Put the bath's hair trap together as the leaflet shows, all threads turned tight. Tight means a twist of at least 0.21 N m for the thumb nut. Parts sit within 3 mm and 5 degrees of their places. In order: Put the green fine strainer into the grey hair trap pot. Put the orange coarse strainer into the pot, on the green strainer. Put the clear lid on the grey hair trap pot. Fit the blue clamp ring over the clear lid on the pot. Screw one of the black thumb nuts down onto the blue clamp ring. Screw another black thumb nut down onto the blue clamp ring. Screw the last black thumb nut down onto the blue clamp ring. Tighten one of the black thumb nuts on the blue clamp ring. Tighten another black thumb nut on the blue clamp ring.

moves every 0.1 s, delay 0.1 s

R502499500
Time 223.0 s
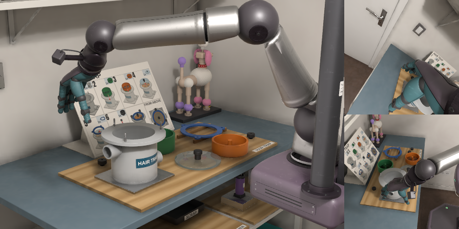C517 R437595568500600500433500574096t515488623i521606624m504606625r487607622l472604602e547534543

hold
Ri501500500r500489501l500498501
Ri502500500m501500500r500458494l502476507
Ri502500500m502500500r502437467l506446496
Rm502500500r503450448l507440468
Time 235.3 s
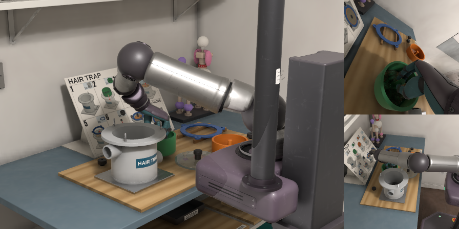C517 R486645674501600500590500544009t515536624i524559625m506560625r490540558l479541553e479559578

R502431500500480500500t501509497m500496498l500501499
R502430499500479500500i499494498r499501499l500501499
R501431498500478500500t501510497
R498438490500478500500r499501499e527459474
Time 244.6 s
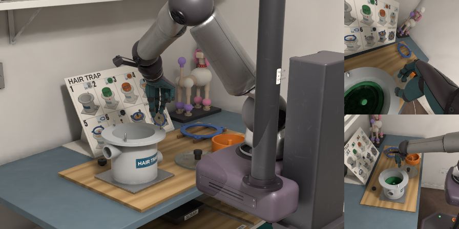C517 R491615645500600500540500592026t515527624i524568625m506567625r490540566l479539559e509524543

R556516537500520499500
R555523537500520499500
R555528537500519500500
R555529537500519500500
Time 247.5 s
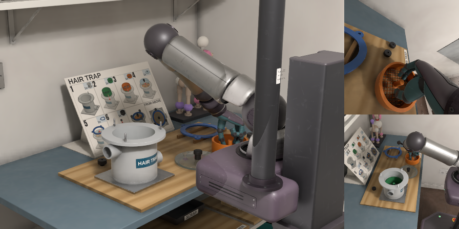C517 R551658686500600500592500539033t515523624i524572625m506571625r490540566l479539559e493556608

hold
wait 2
Rt500505500i500494500m500495500
Rt500511500i500488500m500489500
Ri500488500m500489501
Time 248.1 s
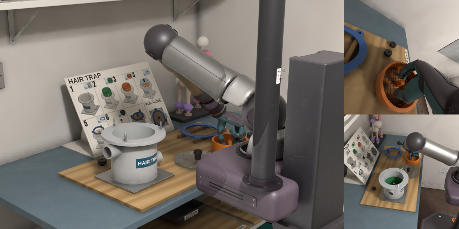C517 R551659686500600500592500539028t515525624i524568626m506568625r490540566l479539559e493556609

Rt500505500i500494499m500495500
Rt500502501i500497500m500497500
Rt500502500
Rt500501500i499499500
Rt500505498i499497499m500496499r500500498l500500499
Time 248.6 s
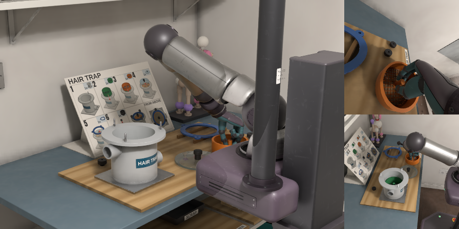C517 R551659686500600500592500539011t515533624i524559625m507559626r490540566l479539559e493556609

Rt501509497i499495498m499494498r500500497l500500497
Rt501510496m499494497r500500497l501500497
R501499499t501510497i499495499r500500497
R501495499i499495499r500500497l501501498
R501489499m500495498r500500497l500500498
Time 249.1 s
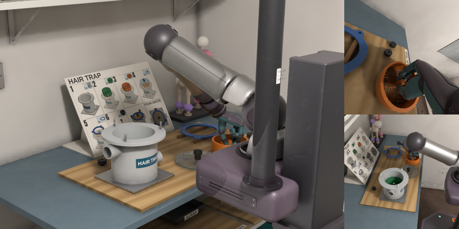C517 R551659686500600500592500539008t515534624i524557625m506558625r490540562l479539556e493556608

R501477499500498501500t500510497r500500497l500500498
R501464500500496501500r500500497l500500498
R501449500500493500500
R501439500500490500500r500501498l500501498
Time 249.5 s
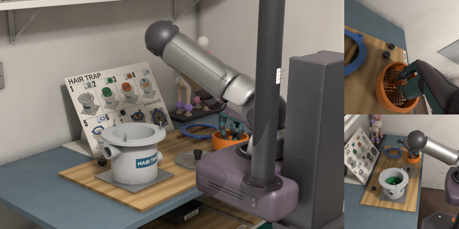C517 R551651686500600500591500541008t515535624i524557625m506558625r491540559l479540553e495549605

R501433499500488500500
R502430499500487500500
R501429500500487500500r499501499l500501499
R500430498500487500500
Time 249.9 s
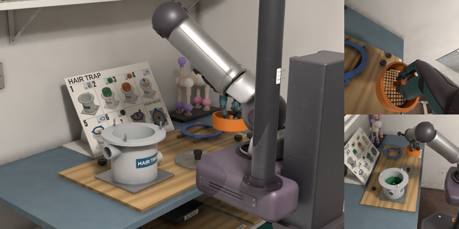C517 R551630686500600500585500553008t515535624i524557625m506558625r491541557l478541552e502534595

R493438494500486500500
R485449488500486500500r500502499
R471466478500486500500
R459480470500486500500
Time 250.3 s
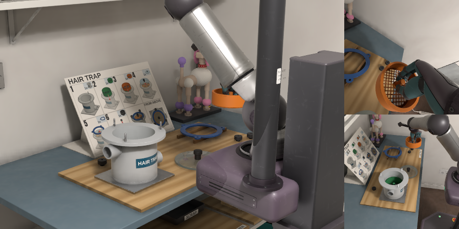C517 R548611684500600500576500565008t515535624i524557625m506558625r490542556l478542551e509523583

R449491463500486500500
R445496460500486500500
R443499459500487500500
R443499459499487500500
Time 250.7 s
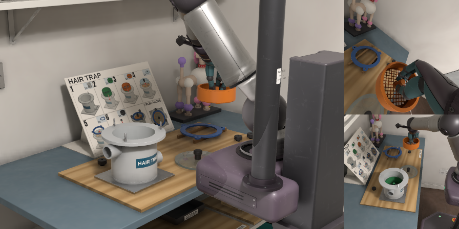C517 R532608673500600501565499576008t515535624i524557625m506558625r490543556l478542551e510520567

R442500459499486500500
R443500459499486501500
R443499459500486501500
R443499459500486501500
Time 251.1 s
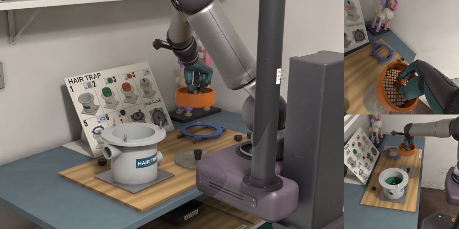C517 R513608660500600500553500585008t515535624i524557625m506558625r490543556l478542551e512519554

R443499459500486500500
R443499459500486500500t500509498i499495498m500494498
R443499459500486500500
R443499459500486501500
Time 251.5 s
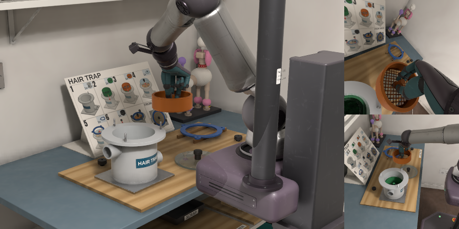C517 R495608647500600501539499592008t515534624i524557625m506558625r490543556l478542551e514520543

R445501460499486501500
R448504463499487501500t500506498i499498499m500496498
R456512469499488500500t499505498i500499499m500497498r500500501
R467520476500489500500t499503499i500499500m500498499l501500501
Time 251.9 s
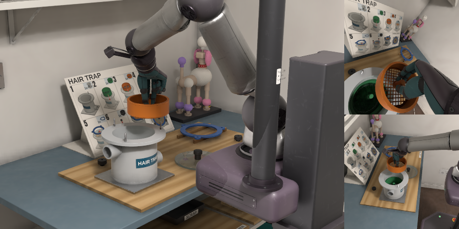C517 R477608635500600500525500597009t515534624i523557625m506558625r490543556l478542551e515522537

R481524485500492500500t500505499i500498500m500497499r500499502l501499502
R491522493500494501500t500509498i499496499m500495498l500500501
R498515498t500510497r499500500
R501507500t500507498r500501498l500501499
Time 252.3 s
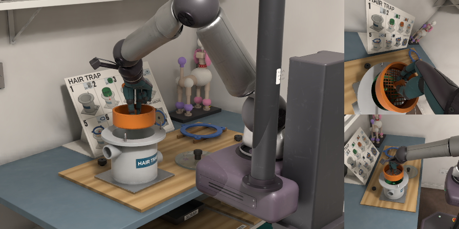C517 R470615630500600500516500599008t514534624i524557625m506558625r490542558l478541552e512524536

Rt500505498i499498499m500496498
R502500499500500500500t500504499r500500499l501500500
Ri500499500r500499501
Rt501508498i500497499m500495498
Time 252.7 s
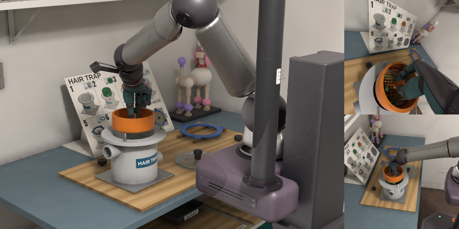C517 R470617630499600500516500599009t514533624i523557625m506558625r490543556l478542552e512524536

Rt501510497
R501501501r500501499l500500499
R501503501t501507498
R502506501
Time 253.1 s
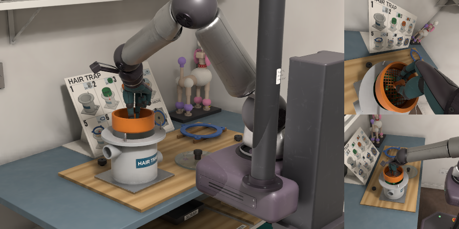C517 R470617630500600500516500599008t514534624i524557625m507558625r490543557l478542551e511525536

R502508500
R502509500
R501510500
R501510500
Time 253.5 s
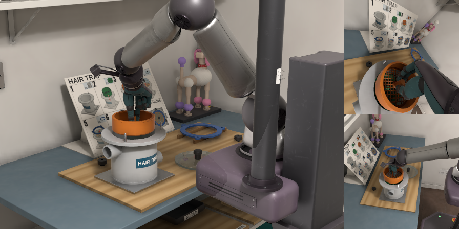C517 R470620630500600500516500599009t515534624i524557625m507558625r490543556l478542551e510526536

R502509500
R502507500
R502505500
hold
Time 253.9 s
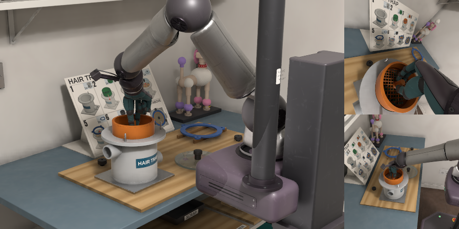C517 R470623630500600500516500599009t515534624i524557625m507558625r490543556l478542551e508527536

hold
hold
hold
R501503500
R501508500
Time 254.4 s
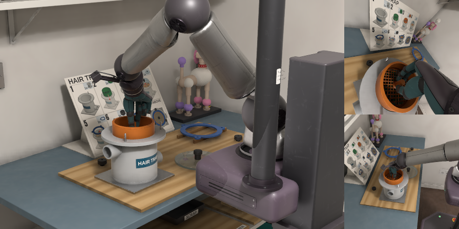C517 R470624630500600500516500599009t515534624i524557625m507558625r490543556l478542551e508527536

R502517500
R502523500
R502525500
R501523499
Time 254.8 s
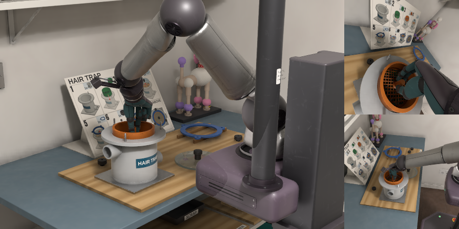C517 R470630630500600500516500599009t515534624i524557625m507558625r490543556l478542551e504530537

R501517500500500500500
R502511500
hold
hold
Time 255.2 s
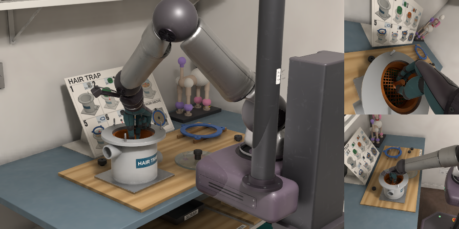C517 R470635630500600500516500599009t515534624i524557625m507558625r490543556l478542551e501532537

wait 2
Rt500503499i500499500m500497499
Rt500501500i500500501m500499500
Rt500498500i500502500m500502500
Rt500496500i500504500m500504500
Rt500492499i500510499m500510499r500499502l500499501
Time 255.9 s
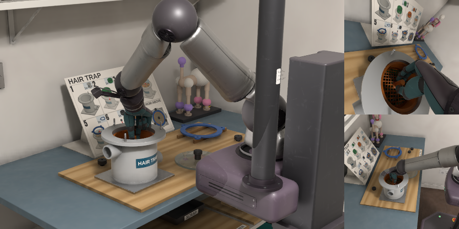C517 R470635630500600500516500599012t515532624i524558626m507559626r490543556l478542551e501532537

Rt500494500r500498504l501497503
Rt500497500m500505500r500499503l500498505
Rr500499507
Rl500500502
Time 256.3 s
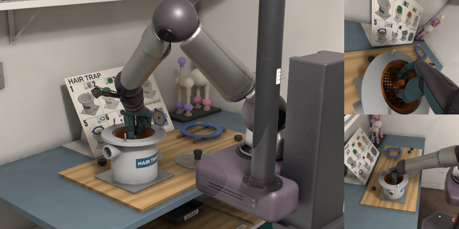C517 R470635630500600500516500599027t515526624i524567625m507568625r490541560l478539555e501532537

Rl501500502
Rr500500502
Rl500500502
Rl500500502
hold
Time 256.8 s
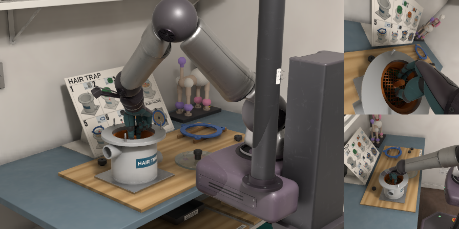C517 R470635630500600500516500599027t515526624i524568625m507568625r490541566l479539559e501532537

R501499500t500493500i499507500m500507500
R501493500t500490500i499510500m500510500l500500501
R501485500
R503472500
R506462502500501501500
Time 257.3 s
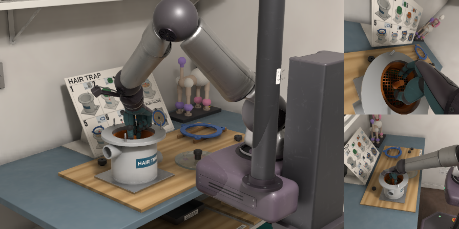C517 R470632630500600500516500599045t515517624i523577625m507577625r490541566l478539560e503530537

R515459507501504504500
R525462513501507508500
R538470519503511512500
R548478524504513515500
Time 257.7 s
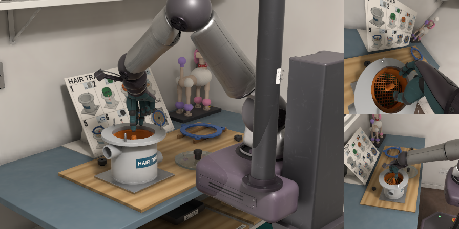C517 R474620632495600501520500598047t515516624i523578625m507578625r490541566l478539560e512524537

R555484527505515517500
R557488528506516518500
R558492528507516518500
R556498527508516518500
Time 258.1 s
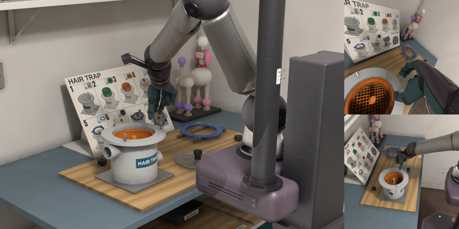C517 R490615641477597509536500593047t515516624i523578625m507578625r490541566l478539560e520518539

R552509525509517517500
R546522522509517517500
R540536518510517516500
R535546515511516516500
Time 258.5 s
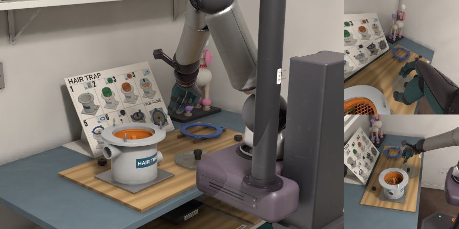C517 R505618649462590523552500585047t515516624i523578625m507578625r490541566l478539560e518517546

R532553513512516515500
R530555512513516514500e442537561
R527555511512515513500e438550561
R524551509510513512500e442558555
